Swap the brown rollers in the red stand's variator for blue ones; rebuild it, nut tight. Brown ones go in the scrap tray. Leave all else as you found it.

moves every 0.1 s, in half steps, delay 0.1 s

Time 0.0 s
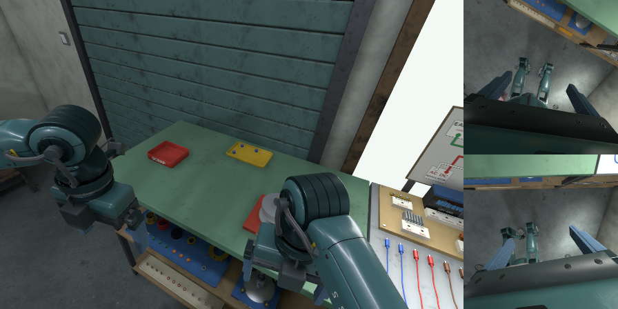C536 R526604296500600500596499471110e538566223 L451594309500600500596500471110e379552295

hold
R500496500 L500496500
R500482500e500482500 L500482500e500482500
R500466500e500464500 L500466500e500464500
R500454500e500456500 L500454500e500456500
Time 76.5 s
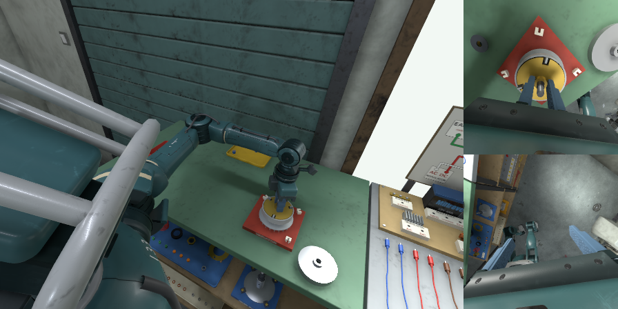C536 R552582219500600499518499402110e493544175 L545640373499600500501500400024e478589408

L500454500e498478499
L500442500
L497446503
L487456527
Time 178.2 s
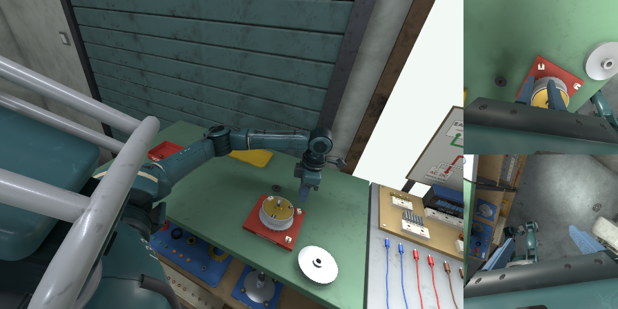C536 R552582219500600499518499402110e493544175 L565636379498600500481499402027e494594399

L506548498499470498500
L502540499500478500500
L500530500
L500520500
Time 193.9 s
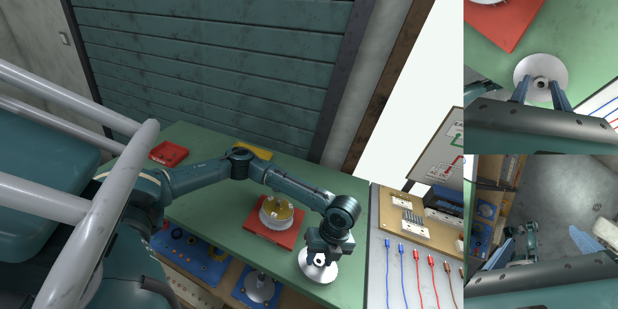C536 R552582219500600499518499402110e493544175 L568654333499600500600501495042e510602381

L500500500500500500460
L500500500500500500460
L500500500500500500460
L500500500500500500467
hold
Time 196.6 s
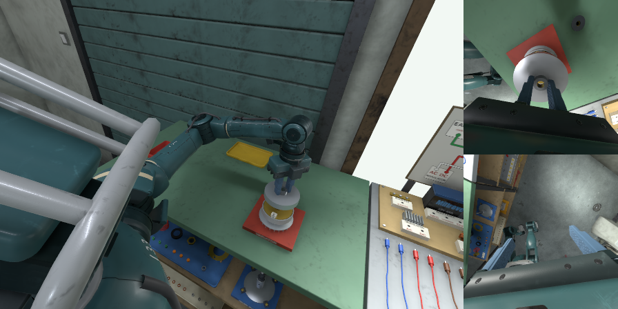C536 R552582219500600499518499402110e493544175 L545623373499600500595501532027e481588407

hold
L501504498
L501512498
L500524500
L500534500
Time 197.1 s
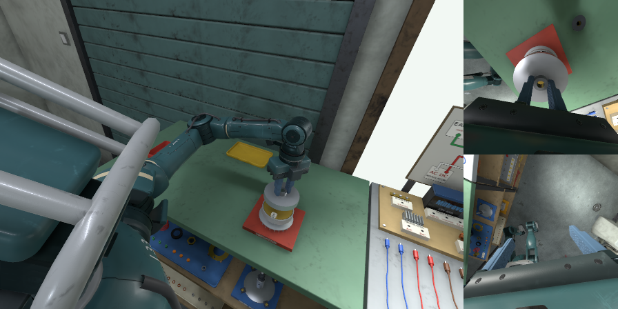C536 R552582219500600499518499402110e493544175 L545624372499600500595501532027e481589407

L500536500
L500532500e493508504
L500528500e491504505
L498526501
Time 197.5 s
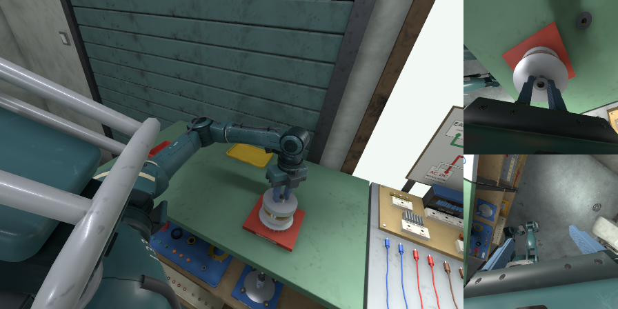C536 R552582219500600499518499402110e493544175 L545632372499600500595501532027e480592408

L500524500
L500522500
L500512500
hold
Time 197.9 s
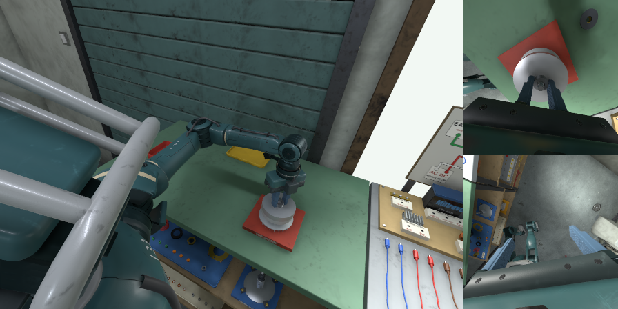C536 R552582219500600499518499402110e493544175 L545637372499600500595501532027e479593408

hold
L500502500502500499510
hold
L500500500500500500500
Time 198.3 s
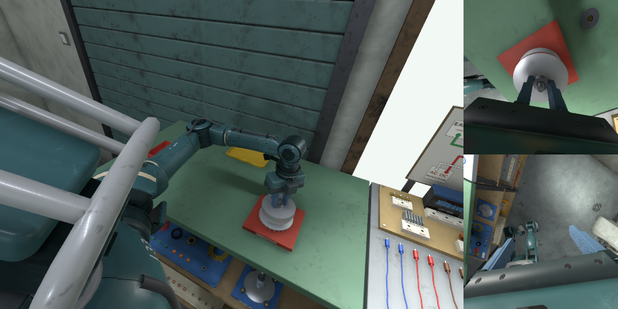C536 R552582219500600499518499402110e493544175 L545638372500600500595500532033e479593408

L500500500
L500484500
L500456500
L502444514500498500515
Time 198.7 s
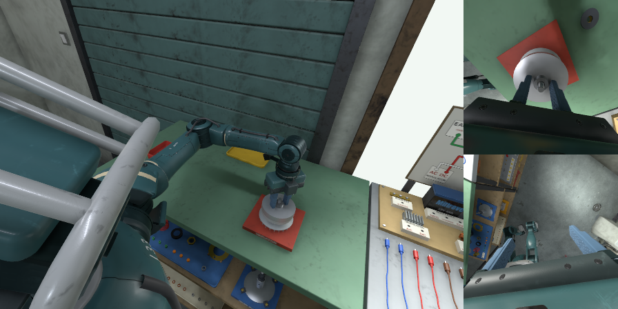C536 R552582219500600499518499402110e493544175 L545637372499600500595500532037e479593408

L506456542500494500500
L513478569500490500500
L515492585500488500500
L515500592500486500500
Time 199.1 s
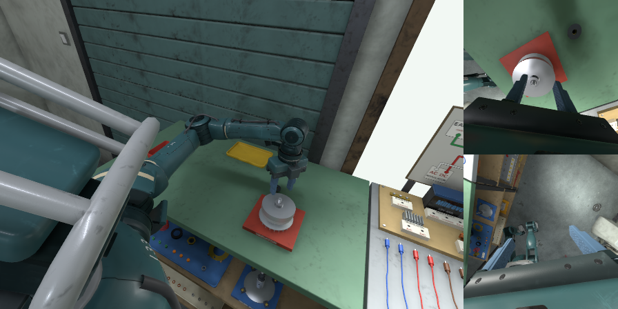C536 R552582219500600499518499402110e493544175 L546627381500600500593500536052e478590408

L516502593500486500500e492494502
L514514588502488499500
L513536578502488499500
L511562564502486499500
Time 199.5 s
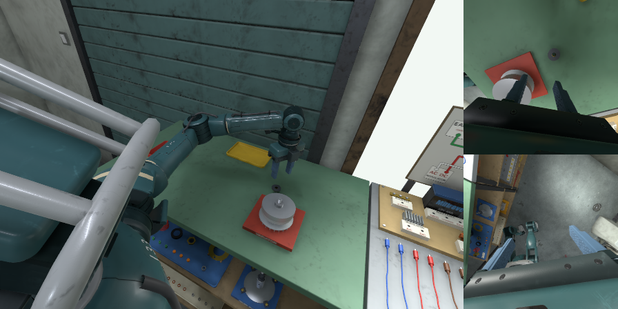C536 R552582219500600499518499402110e493544175 L550628400499600500589501545052e477590409

L509578543502486499500
L506580525502488499500
L502576514500490500500
L500558506500494500500
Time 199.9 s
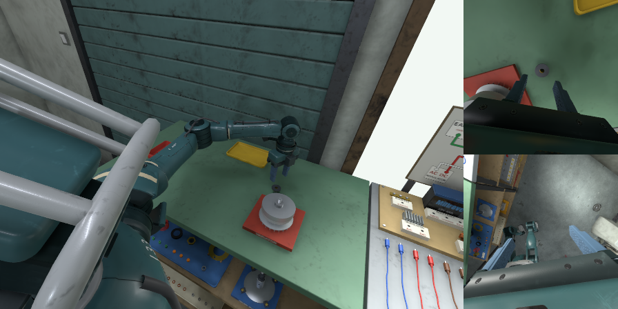C536 R552582219500600499518499402110e493544175 L552644411499600500584500554052e477595409

L501536502
L500518500
hold
hold
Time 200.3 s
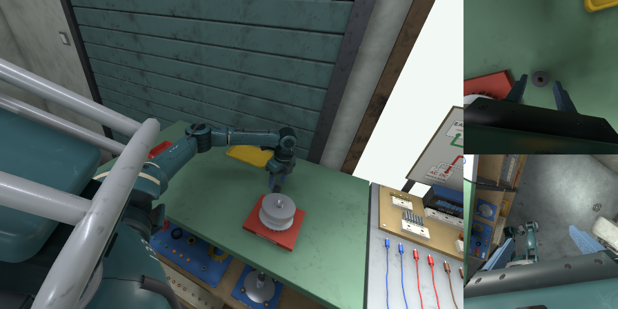C536 R552582219500600499518499402110e493544175 L552653412499600500583501556052e477599409

hold
L501518498
L501534496500500500460
L501526498500500500460
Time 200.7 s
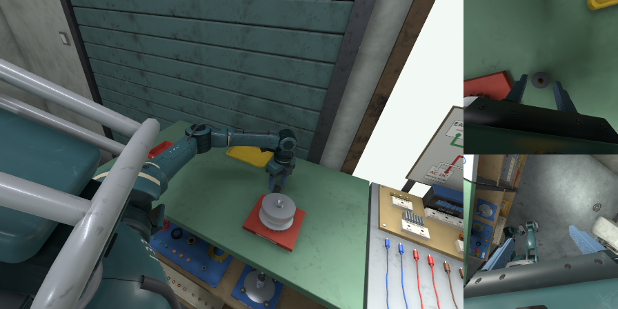C536 R552582219500600499518499402110e493544175 L552656411499600500583501556052e477599409

L500508500500500500460
L500500500500500500460
L500500500500500500490
L500500500500500500490
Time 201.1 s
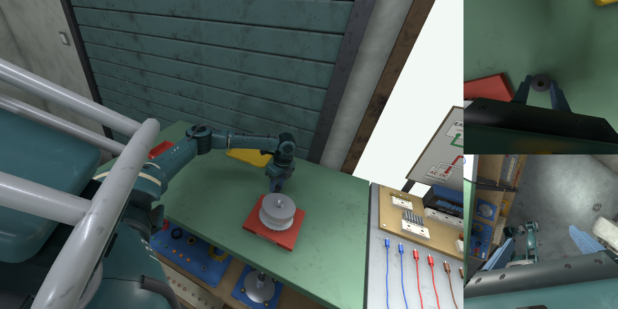C536 R552582219500600499518499402110e493544175 L552658411499600500583500556036e477600409

L500500500500500500490
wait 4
L500480500e496486501
L500458500
L499446498
L499444496
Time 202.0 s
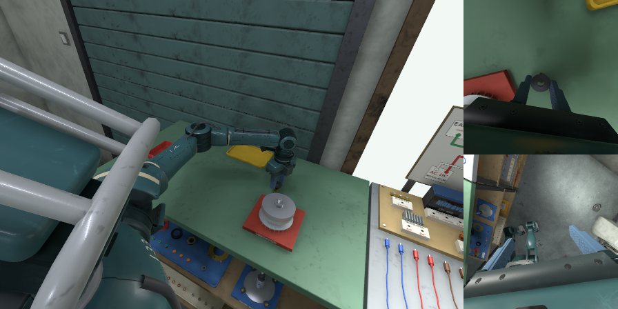C536 R552582219500600499518499402110e493544175 L552652411499600500583500556036e477598409

L499430490500506500500
L497416478500512500500
L492414454500514500500
L488424433500516500500
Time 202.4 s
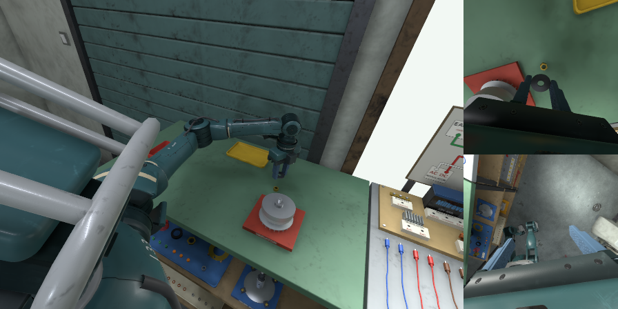C536 R552582219500600499518499402110e493544175 L551636408500600501586500551036e477594409

L484448413500518500500e499478498
L481474397499516502500
L480492393499516502500
L484500398498516501500
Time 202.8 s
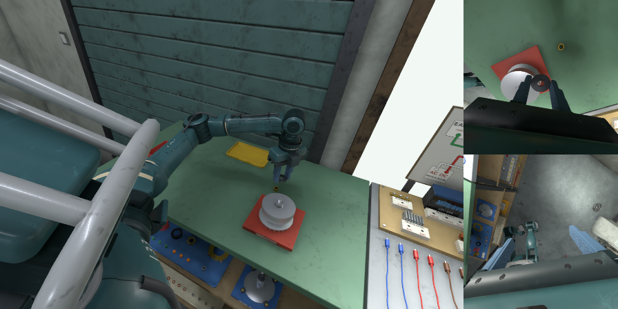C536 R552582219500600499518499402110e493544175 L547626388500600501592500540036e477590409

L486510421498512501500
L492518446498508501500
L496514472
hold
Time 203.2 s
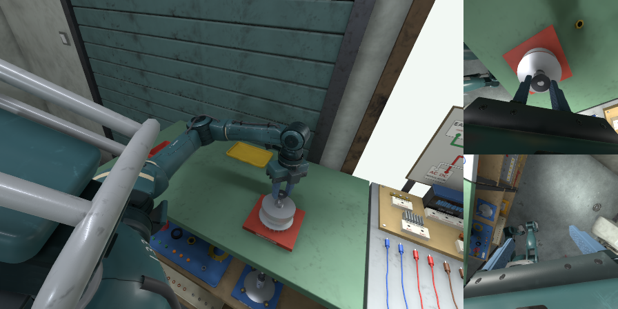C536 R552582219500600499518499402110e493544175 L545628373499600501595500532036e480590407

hold
hold
L501508502
L501514502
L501516502
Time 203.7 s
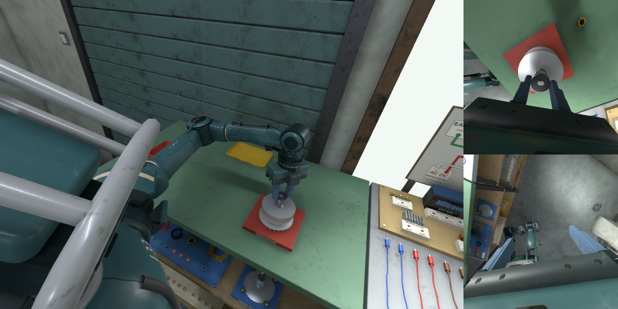C536 R552582219500600499518499402110e493544175 L545629372499600500595501533036e480591408

L500516500
L500518500
L500520500
L500520500
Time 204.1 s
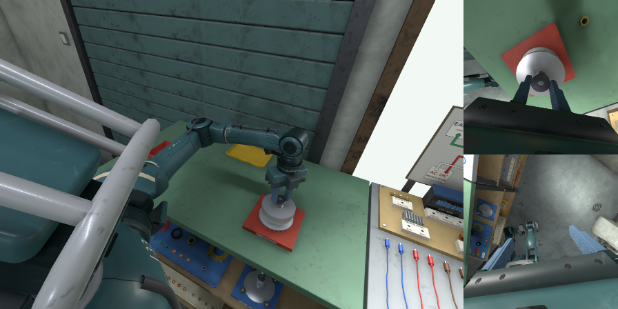C536 R552582219500600499518499402110e493544175 L545633373499600500595501533036e480592408

L500518500
L500512500
L500504500500502500500
hold
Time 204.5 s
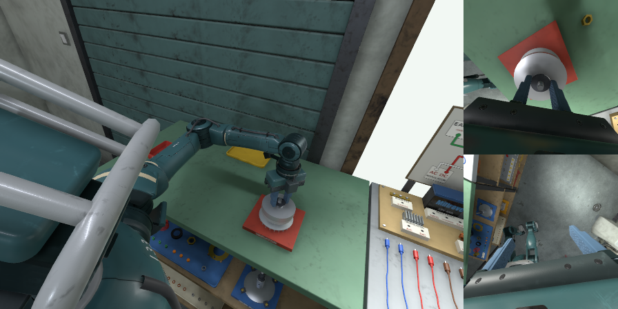C536 R552582219500600499518499402110e493544175 L545636373499600500595500533036e479593408

hold
L500502500500500500510
hold
L500502500
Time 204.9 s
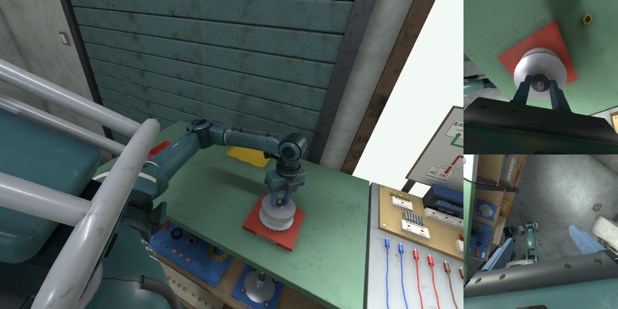C536 R552582219500600499518499402110e493544175 L545636373499600500595500532041e479594408

hold
L500496500
L500476500e503482497
L501456504500498500484
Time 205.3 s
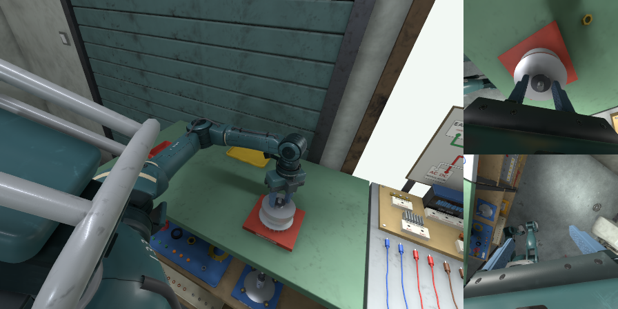C536 R552582219500600499518499402110e493544175 L545636373499600500595501532046e479594408

L504456528500488500500
L508470556500476500500
L514486579500470500500
L516496589500468500500
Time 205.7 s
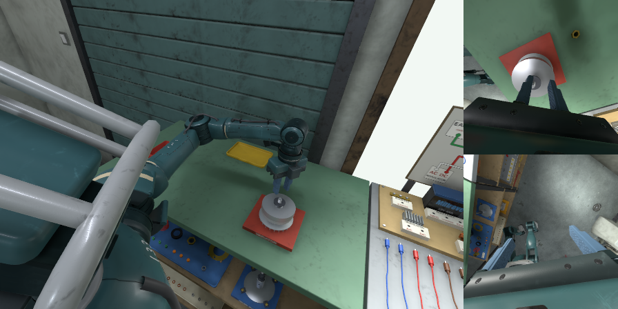C536 R552582219500600499518499402110e493545175 L546628381499600500590500543030e479590408

L516502593500466500500
L515506592502466499500
L514524581502468499500
L513548569502468499500
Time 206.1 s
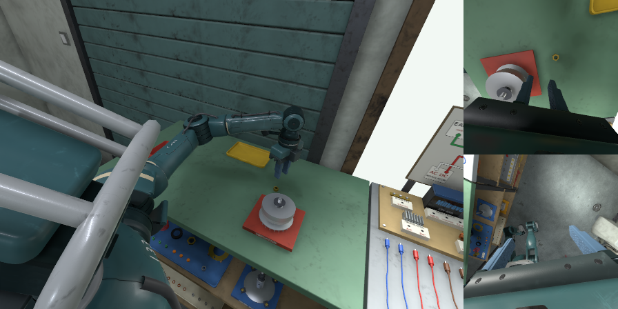C536 R552582219500600499518499402110e493545175 L550628401499600500577501564030e477591409

L509572552502466499500e497516503
L507582536502466499500
L504578522502472499500
L501570510500476500500
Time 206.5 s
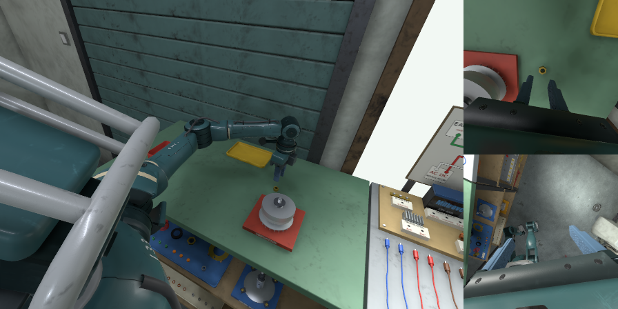C536 R552582219500600499518499402110e493544175 L552644411499600500558500581030e477594409

L501548504499486498500
L500526500
hold
L500502500
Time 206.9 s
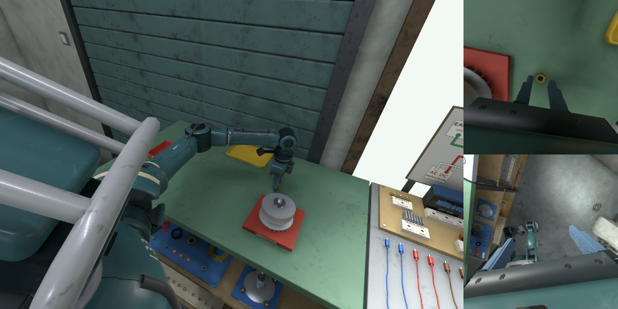C536 R552582219500600499518499402110e493544175 L552653411500600500551500586030e477598409

hold
hold
L499512498
L499526498
L500528500
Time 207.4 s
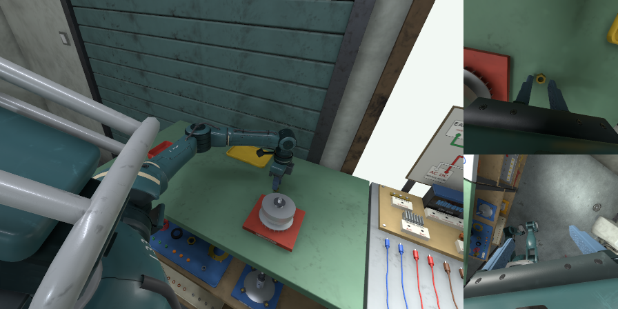C536 R552582219500600499518499402110e493544175 L552655411500600500551500586030e477599409

L500520500
L502510499
L500504500
hold
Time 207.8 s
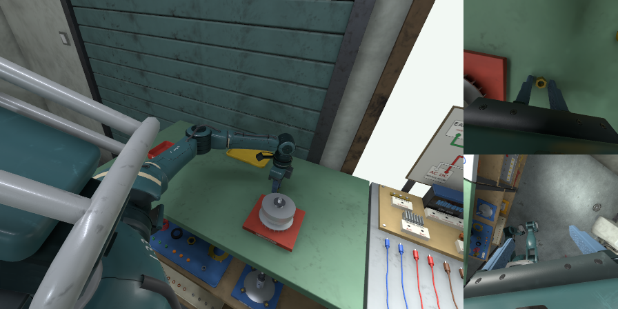C536 R552582219500600499518499402110e493544175 L552659411500600500551500586030e477600409

L500500500500500500469
hold
hold
hold
hold
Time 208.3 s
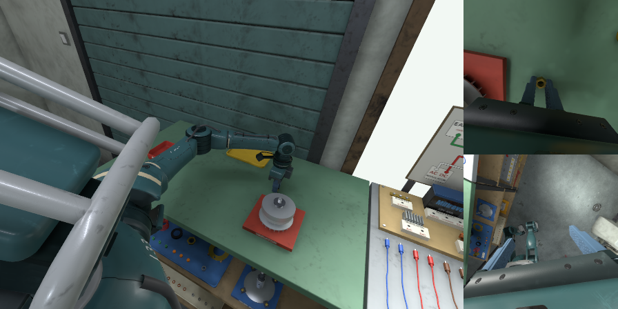C536 R552582219500600499518499402110e493544175 L552659411500600500551500586018e477600409

hold
L500480500
L500458500
L500448500
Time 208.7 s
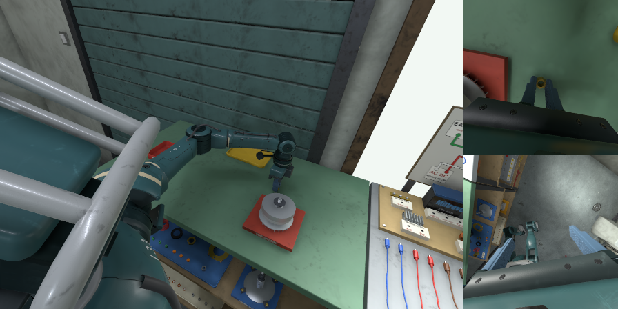C536 R552582219500600499518499402110e493544175 L552656411500600500551500586018e477600409

Re498500501 L499444498e504476499
L498436494501510502500
L498426486501522502500
L495422470500528500500
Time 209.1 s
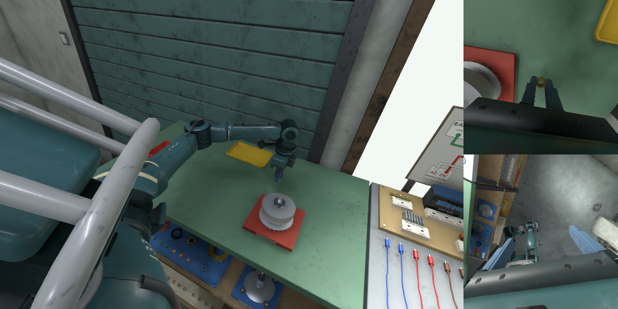C536 R552582219500600499518499402110e493544175 L552642411499600501556500583018e477595409

L492424454500530500500
L490438438500530500500
L487458422499530502500
L484478413499532502500e503486497
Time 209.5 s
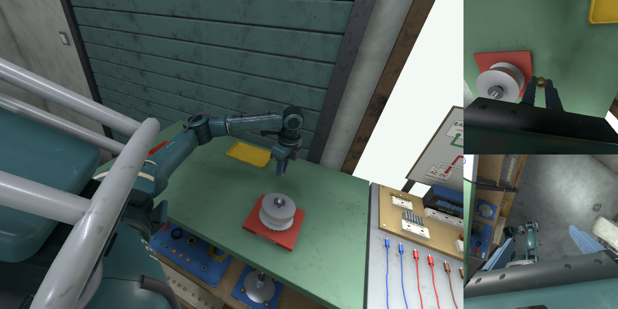C536 R552582219500600499518499402110e493544175 L550628399500600501573499568018e477591409

L485492408498530501500
L486498410498528501500
L486502419498526501500
L490510438500522500500
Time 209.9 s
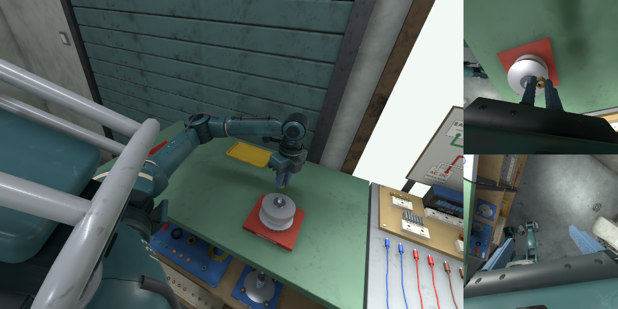C536 R552582219500600499518499402110e493544175 L546626380499600501587500550018e479589408

L492518459500516500500
L496514480498508501500
hold
L500500500
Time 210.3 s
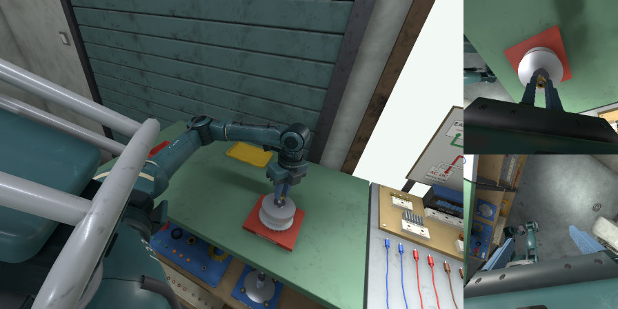C536 R552582219500600499518499402110e493544175 L545628373499600500591500541018e480590407

hold
hold
L500504500
L500508500
L500514500
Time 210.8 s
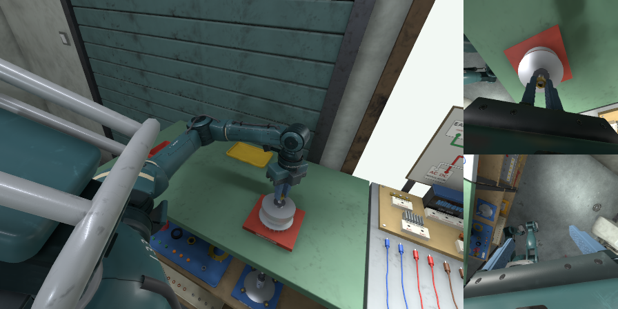C536 R552582219500600499518499402110e493544175 L545629372499600500591501541018e480590408

L500516500
L500516500
L501514502
L501510502
